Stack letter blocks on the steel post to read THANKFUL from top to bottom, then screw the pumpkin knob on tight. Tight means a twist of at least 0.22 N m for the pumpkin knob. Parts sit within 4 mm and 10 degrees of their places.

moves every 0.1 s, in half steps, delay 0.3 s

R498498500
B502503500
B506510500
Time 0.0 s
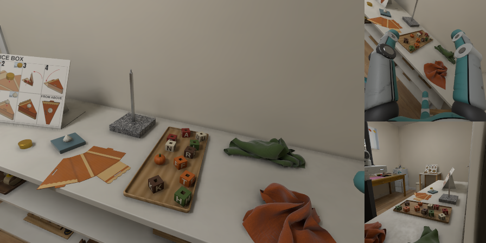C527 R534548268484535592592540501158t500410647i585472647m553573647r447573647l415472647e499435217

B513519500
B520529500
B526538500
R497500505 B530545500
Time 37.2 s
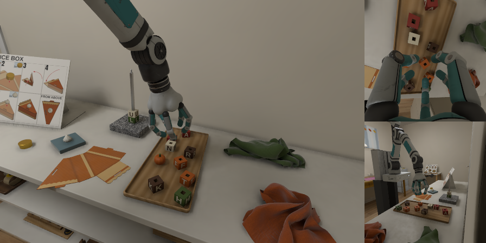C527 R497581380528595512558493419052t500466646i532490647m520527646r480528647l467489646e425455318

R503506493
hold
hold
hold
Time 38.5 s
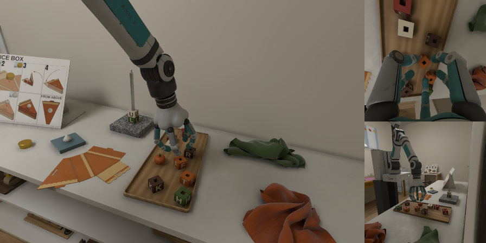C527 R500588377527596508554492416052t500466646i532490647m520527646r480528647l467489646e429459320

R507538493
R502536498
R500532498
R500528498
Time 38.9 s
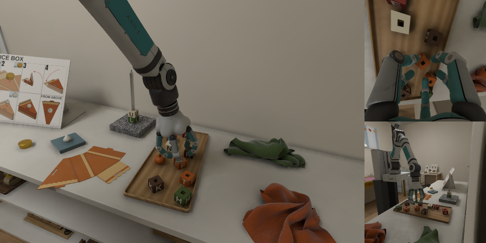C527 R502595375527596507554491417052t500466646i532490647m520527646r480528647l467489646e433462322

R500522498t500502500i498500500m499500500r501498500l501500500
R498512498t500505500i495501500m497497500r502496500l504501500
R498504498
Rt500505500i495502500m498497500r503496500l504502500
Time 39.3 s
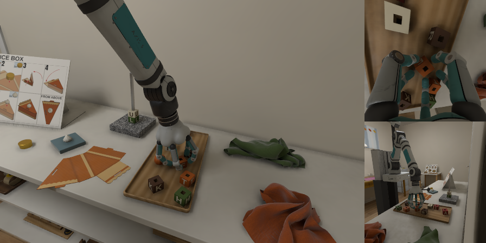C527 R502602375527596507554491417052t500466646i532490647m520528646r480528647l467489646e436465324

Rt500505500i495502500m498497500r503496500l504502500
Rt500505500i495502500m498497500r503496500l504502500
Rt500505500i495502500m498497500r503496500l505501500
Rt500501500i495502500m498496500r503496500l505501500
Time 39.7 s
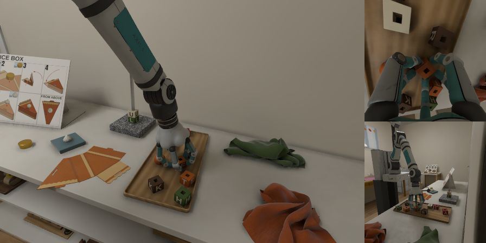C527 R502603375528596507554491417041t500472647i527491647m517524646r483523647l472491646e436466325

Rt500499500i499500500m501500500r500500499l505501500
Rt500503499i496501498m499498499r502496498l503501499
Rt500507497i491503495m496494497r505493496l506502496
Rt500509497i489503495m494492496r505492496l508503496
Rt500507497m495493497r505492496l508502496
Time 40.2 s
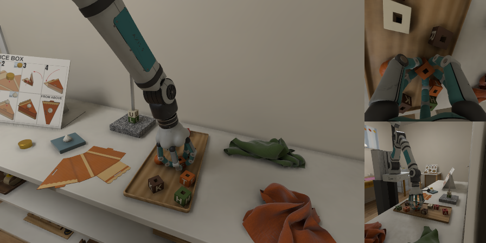C527 R502602375527596507554491417038t500474647i524492648m517523647r485522647l476492647e436465324

Rt500507497
hold
R500494498m498494498r504492497
R500470498t500506497i492502496m499495498r503493497l506501497
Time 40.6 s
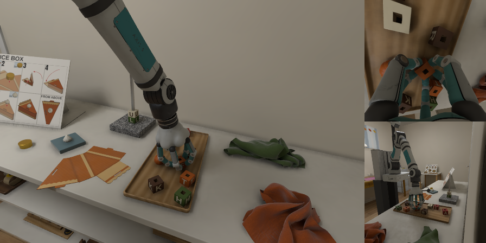C527 R502602375527596507554491417034t500476647i523493647m514522646r486521646l476493646e436466324

R500442500t500505498i493501497m500495499r502494498l506501498
R495422503502498500500m500496499l505501498
R488416511502496500500t500504498i494501498r501495498
R477412525504492497500m500496499l504501498
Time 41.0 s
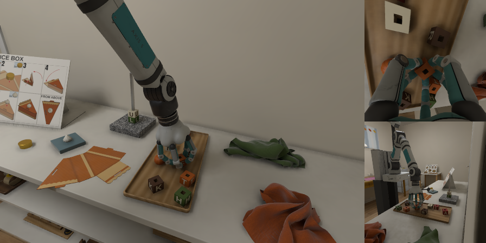C527 R502597375528596507554491417035t500475647i523493647m514522646r486521646l476492646e433462322

R465412540507486496500m501496499
R457414548509482496500r501496499
R453416550507482496500m501497499
R452418553507482494500
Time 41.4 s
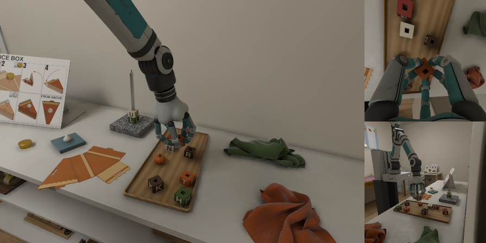C527 R498578380529595513560492420035t500475647i523492647m515522646r486521646l476492646e424454316

R452418553507480494500
R452420553505480497500
R452422555502480500500
R451424559500478500500
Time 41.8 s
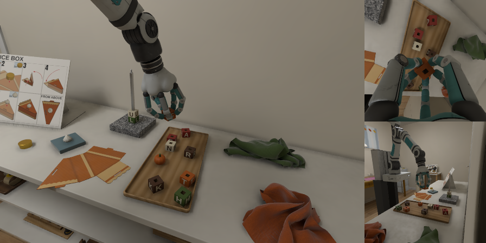C527 R488561392530593522570494429036t500475647i523492647m515522646r486521647l476492646e414448312

R447428562498478500500
R444436565496478501500r500495498
R443442569495478503500
R439448572493478504500
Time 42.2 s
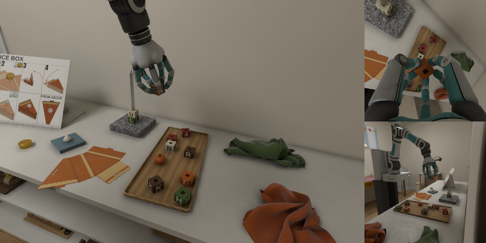C527 R477544406527593526580493441036t500475647i523492647m515522646r486521647l476492646e409447311

R437456572491478504500
R437462572489478504500
R443466571491480504500
R452474557493484506500
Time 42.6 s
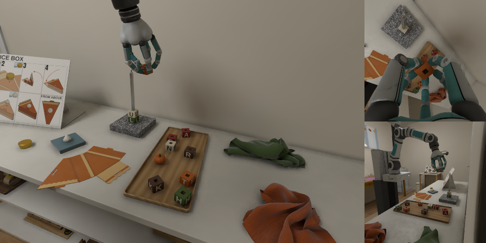C527 R464534422521595524589492455035t500475647i523492647m515522646r485521646l476492646e407449317

R465482540495490505500
R482490520498494502500r500496499l504500499
R497496505500498500500
R502498498
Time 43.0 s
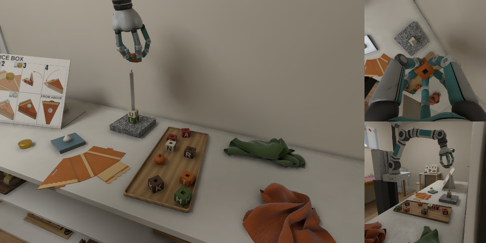C527 R454528435515597520594492466035t500475647i523492647m515522646r485521646l476492646e408454327

hold
hold
hold
R503498495
hold
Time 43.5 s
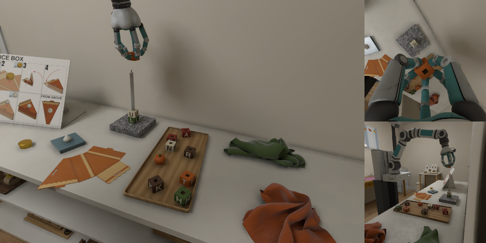C527 R453528436515597520594492467036t500475647i523492647m515522646r485521647l476492646e408455328

hold
hold
R493514507
R485530515498502502500
R483538516496502503500
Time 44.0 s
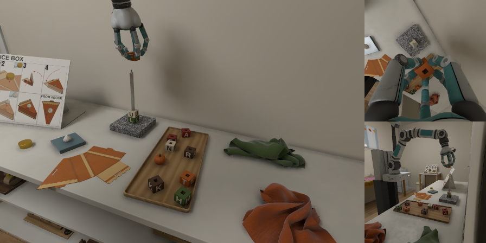C527 R453528435515597520594492467036t500475647i523492647m515522646r485521647l476492646e408455328

R488534511496502501500
R493532504
R498528498
R500528498
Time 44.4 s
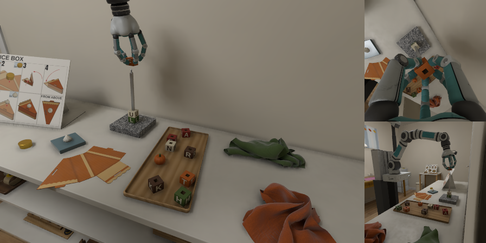C527 R450535439514597518594493466036t500475647i523492647m515522646r485521647l476492646e408458332

R502530498
R502536498
R502540498
R504544497
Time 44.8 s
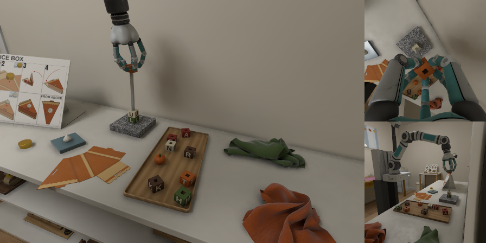C527 R450542439514597518594493466036t500475647i523493647m515522646r485521647l476492646e408459334

R503542495502500500500
R501528494511500494500
R500510492520500486500
R498500490525500481500
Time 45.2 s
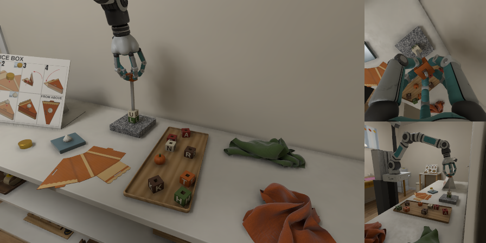C527 R450551439514597518594493466035t500474647i523492647m515521646r485520647l476492646e409460335

R498500490527500480500
R498502490525500483500
R498502492521500485500
R499502494509500494500i491501496m500498500
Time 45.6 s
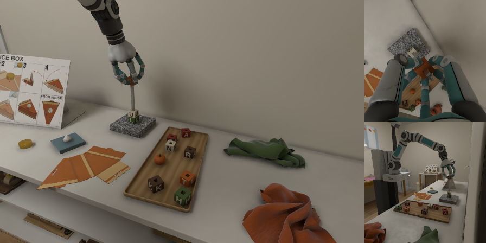C527 R449553439526591533593487465036t500474647i525492648m516521646r485520646l476492646e405454329

R501508496496500503500
R501536496
R501568496
R501584496
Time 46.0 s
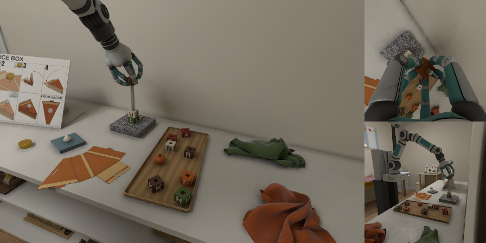C527 R449554438530587540592485464036t500474647i526492648m517522647r486520646l476492646e404453327

R501588496
R501584496
R499574496
R499554494
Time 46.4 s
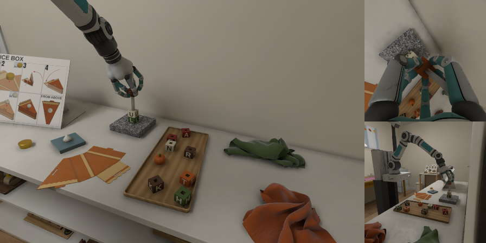C527 R449570439530587539592485464036t500474647i526492648m517522647r485520647l476492647e406458333

R501536494t500504499i493501497m499498499r500498500l503499499
R501518494t500501500i498500499m500499500r500499500l501500500
R501504496t500499500i500499500m500501500r499500500l499500500
Rr499500500
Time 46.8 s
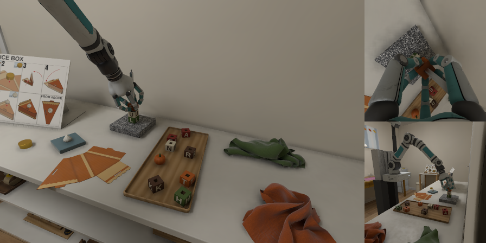C527 R449583439530587539592485464036t500474647i526492648m517522647r485520647l476492646e408463339

R502502498t500499500i499500500m501501500r499501500l497499501
Ri500500499l496499501
Rt500497500i502499499m502502500r498503500l493498502
Rt500496500i503498499m502502500r498503500l491498502
Rl490497502
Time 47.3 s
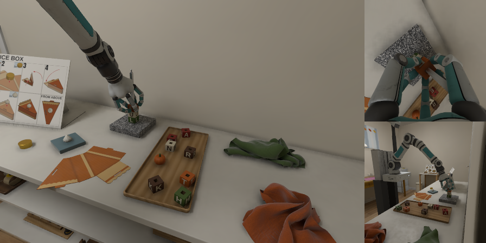C527 R449583438529587539592485464039t500472647i529492649m518523647r485522647l477493645e408463339

Rt500499500i501499500l489497503
Rl489497503
Rm499500500r499501500l499500501
R500492498t500499500i500500499m500501500
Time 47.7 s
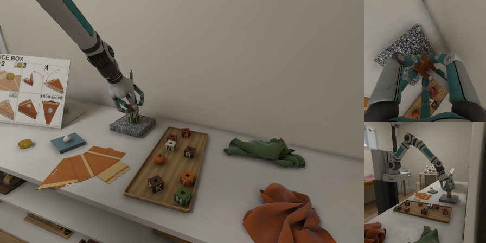C527 R449583438529587539592485464046t500469647i531490648m519525647r483524647l471490646e408463339

R500468498t500497500i501499499m501502500r498503500l501500500
R500440498m501502500
R502414498
R502398498
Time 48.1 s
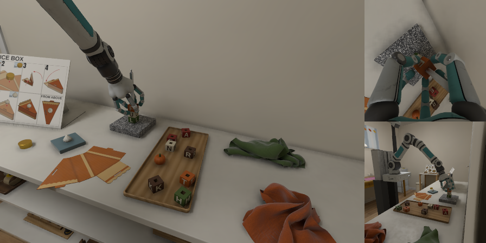C527 R449581438530587539592485464048t500468647i531490647m519526647r482525647l469490647e407462338

R502390500
R500390500
R502390500
R501390496
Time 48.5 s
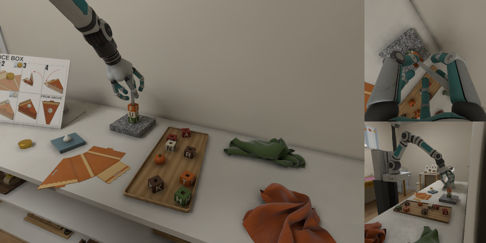C527 R449561438530587539592485464051t500466647i532490647m520527647r480527647l468490647e405455329

R504390491500502500500
R509400482500504502500
R521440453499510504500
R535484421499516506500
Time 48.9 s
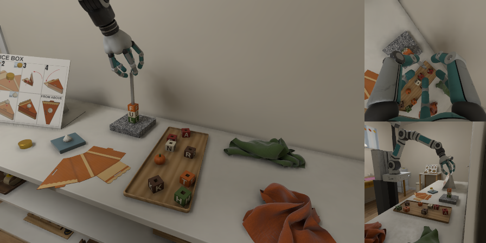C527 R449537438530587539592485463051t500466647i532490647m520527647r480527647l468490647e402450321

R541516404501522506500
R543530401501524506500
R541538404501524506500
R540542408501524506500
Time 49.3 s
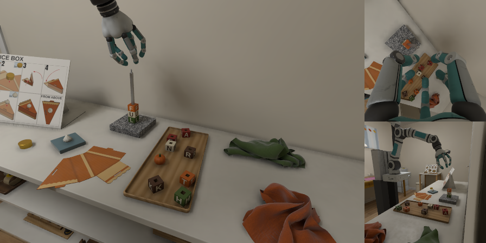C527 R455531423530588536588489453051t500466647i532490647m520527647r480527647l468490647e401445310

R539548410501526506500
R537552413499528506500
R536556415500530508500
R534560417500530508500
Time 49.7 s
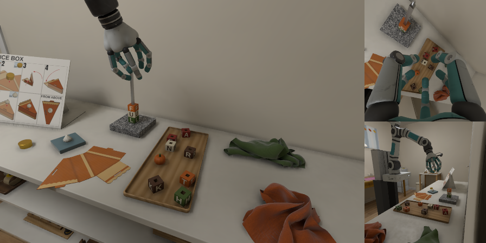C527 R463541403533589532578493438051t500466647i532490647m520527647r480527647l468490647e400442301

R534566419497528507500
R533568422495526507500
R532570426493526507500
R532572428493528507500
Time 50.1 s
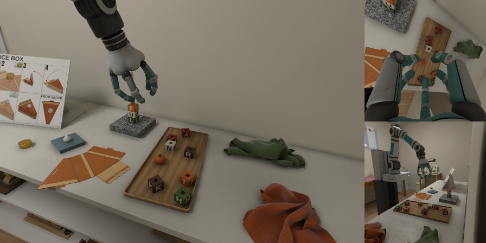C527 R471554385533591524564497423051t500466647i532490647m520527647r480527647l468490647e402442299

R530574428491528506500
R530574428491526506500
R529574431491524506500
R528570437491522506500
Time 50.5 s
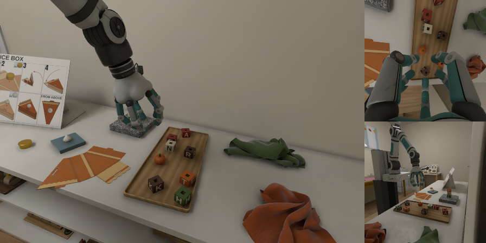C527 R477570369532594513547496412051t500466647i532490647m520527647r480527647l468490647e408444303

R522556448493518504500
R515538462494514501500
R506520480496508501500
hold
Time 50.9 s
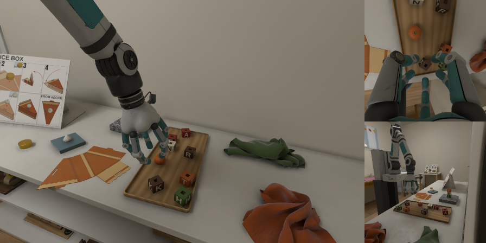C527 R483585356529596502532493406051t500466647i532490647m520527647r480527647l468490647e417448308

R500498498
hold
hold
hold
hold
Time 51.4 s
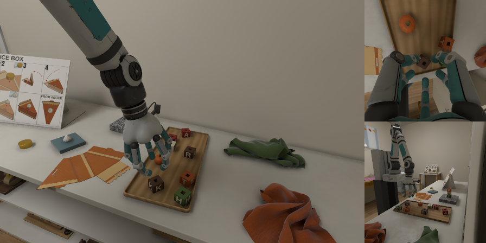C527 R483588353528596500529491405051t500466647i532490647m520527647r480527647l468490647e419449309

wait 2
R502512489
R506526480
R505538483
R502540491
R500538498
R500532500
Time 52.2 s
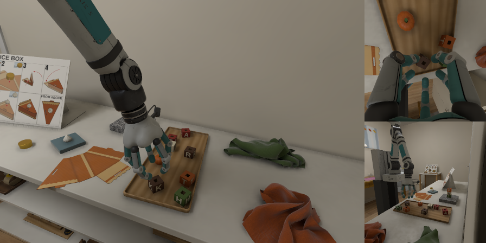C527 R484592351528596500529491405051t500466647i532490647m520527647r480527647l468490647e422451310

R500528498
R500522498t500503500i498501500m498498500r502497500l503501500
R500514498t500506500i495502500m496495500r503495500l506502500
Rt500506500i495502500r503495500
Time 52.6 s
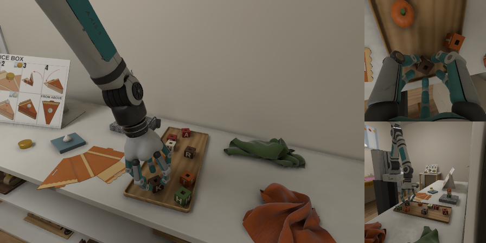C527 R484600350528596500529491405051t500466647i532490647m520527647r480527647l468490647e426454314

R498500498t500506499i494502499m496495499r504495499l506502499
Rt500506499i494502499m496495499r504495499l506502499
Rt500506500i495501500m497495500r504495500l506502500
Ri499500500m500499500r500499500l501500500
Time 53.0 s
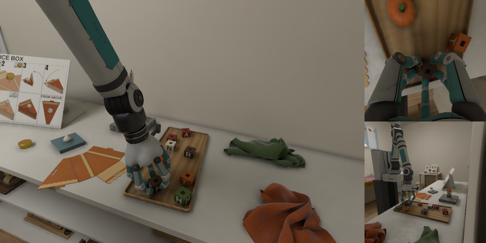C527 R484602350528596500529491405041t500472647i528491647m517523647r483523647l473491647e427455315

Rt500501499i496501498m498497498r502497498l504501498
Rt500504496i491503495m494493495r505493495l509502495
Rt500507495i486505493m492489493r509490493l513504493
Rt500508496l512503494
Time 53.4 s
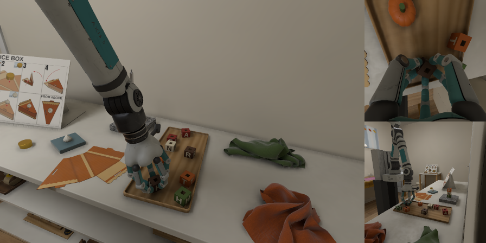C527 R484602350528596500529491405035t500476648i527491647m516521648r484521647l475492648e427455315

Ri488504495m494490495r508493496l511502495
Rl510501496
Rl510500496
Ri488505495r509493496
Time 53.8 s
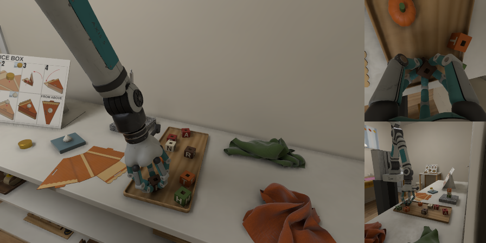C527 R484603350528596500529491405032t500476646i525492646m514520646r485518646l477494646e427455315

R500494498t500507497i489504495m495492496r508494496l509499496
R500472498t500505498i491504496m496493497r507496497l508499497
R500444498t500504498i492503497m496494497r506497497l506498498
R496424503502498500500t500504499i493503498m497495498r506498498l505498499
R492418512504496499500i494503498r505499498l504497499
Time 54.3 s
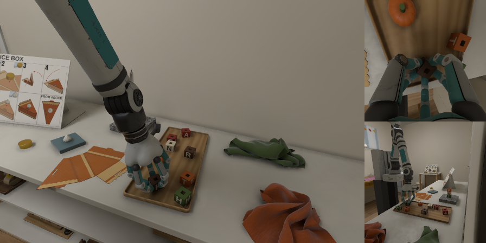C527 R484600350528596500529491405032t500476646i525491646m514520646r485518646l478494646e426454314

R484416532505490497500t500503499
R476418550507484496500m497496498r505500498
R470420561507482496500i494503497r505500499l503498499
R468422564507482496500m498496498r504500499
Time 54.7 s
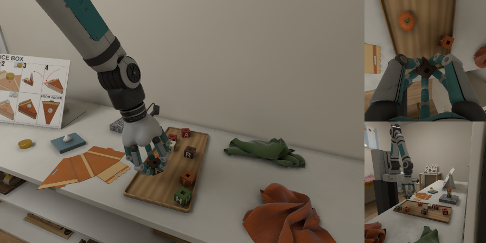C527 R483584354529596503532493406033t500476646i526491647m515520646r485519646l477493646e415447306

R469424566509480496500
R469426566507480496500m498496499
R467426568505482497500
R467428570505482497500
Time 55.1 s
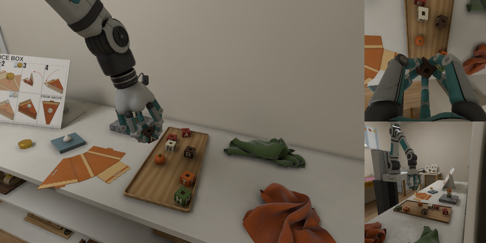C527 R476567368531594513545497411033t500476646i526491646m515520646r485519646l477493646e405443300

R467430570504482497500m498496498
R466434572502482498500
R465438577500480500500i495503498l503498499
R463444579496482501500
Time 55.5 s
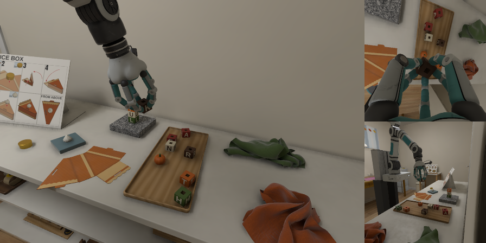C527 R469551384532593520557498418033t500476646i526491646m515520647r485520646l477493646e401442298

R462452583494482501500
R459458588494482501500
R459466590492482502500
R457472590490484502500
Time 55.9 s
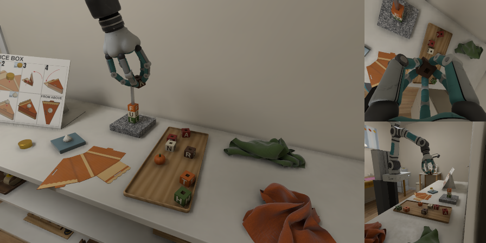C527 R461539401529593522568496426033t500476646i526492646m515520646r485520646l477493646e401443303

R459478590491484504500
R460482586491486504500
R469488568492488502500
R477492548496492501500
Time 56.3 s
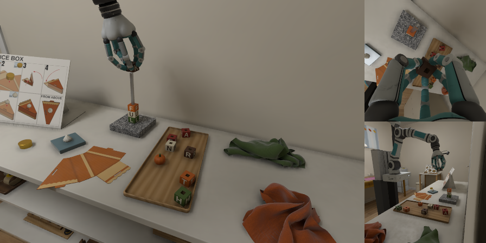C527 R452533422525595518576492436033t500476646i526492646m515520646r485520646l477493646e403448317

R488494523
R497496505500498500500
hold
hold
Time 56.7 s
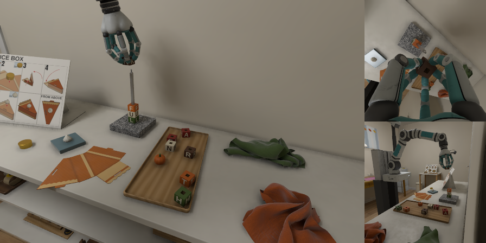C527 R447532433523596515580490441033t500476646i526492646m515520646r485520646l477493646e404453327

hold
hold
hold
R503498495
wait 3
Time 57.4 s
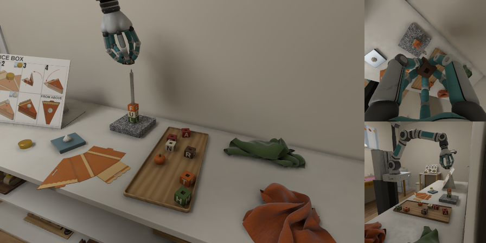C527 R447532433523596515580490441033t500476646i526492646m515520646r485520646l477493646e404453327

R506510517499500504500
R509522533499498506500
R508530529499498504500
R504528511500500502500
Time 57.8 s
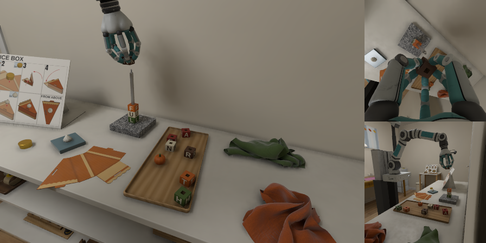C527 R447532433523596515581490441033t500476646i526492646m515520646r485520646l477493646e404454329

R502528500
R502530498
R500538498500500500500
R500544498
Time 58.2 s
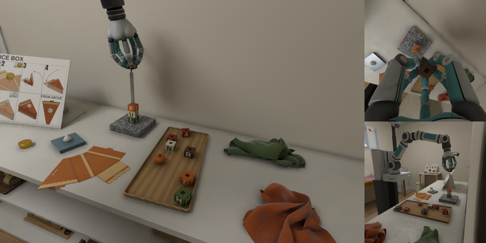C527 R449538438520597515581492442033t500476646i526492646m515520646r485520646l477493646e406458333

R502548498
R501546496502500498500
R501530496507500493500
R499512494513500483500
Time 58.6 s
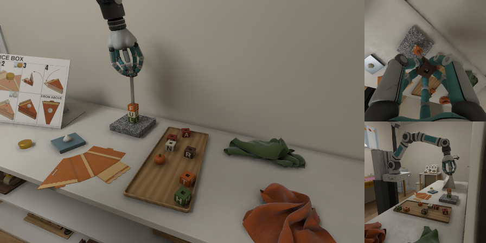C527 R449547438519597515581492442033t500476646i526492646m515520646r485520646l477493646e407460335

R498502492518500478500
R499502494519500476500
R499500494518500478500i493502497m499495498r502500500l501499500
R499500496515500483500
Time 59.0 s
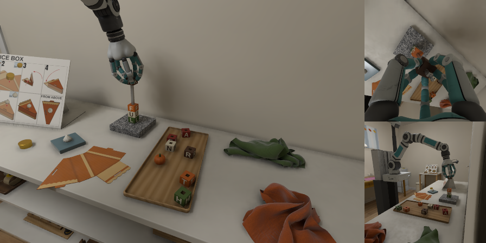C527 R448553438528594520580489441033t500475646i527492647m515520646r485519646l477492646e404457333

R502502498507500493500
R502506498498500502500
R502528498497500505500
R502554498
